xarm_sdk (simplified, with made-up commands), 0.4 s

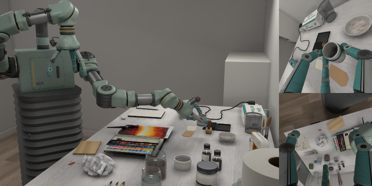R 452 26 373, 0 0 -100, 0 100 0, 142, tips 0 -82 147, 71 41 147, -71 41 147. L 492 663 99, -4 86 -51, 97 -9 -23, 34, tips 0 53 147, 9 -4 147, -10 -6 147. Camera 1709 -286 552, -87 44 -21, 45 89 -1
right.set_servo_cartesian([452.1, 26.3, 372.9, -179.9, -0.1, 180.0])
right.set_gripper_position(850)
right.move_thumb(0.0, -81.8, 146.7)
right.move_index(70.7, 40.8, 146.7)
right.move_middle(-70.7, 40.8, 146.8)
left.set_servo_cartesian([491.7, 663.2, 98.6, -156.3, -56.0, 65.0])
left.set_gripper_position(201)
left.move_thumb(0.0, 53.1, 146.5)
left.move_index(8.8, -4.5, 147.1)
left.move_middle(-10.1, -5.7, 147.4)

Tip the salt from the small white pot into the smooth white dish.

right.set_servo_cartesian([452.2, 26.5, 372.9, -180.0, -0.1, 180.0])
left.set_servo_cartesian([517.3, 698.8, 137.1, -133.7, -42.1, 31.0])
left.set_gripper_position(111)
left.move_thumb(0.0, 42.4, 146.1)
left.move_index(9.2, -2.0, 146.7)
left.move_middle(-8.9, 4.0, 144.4)
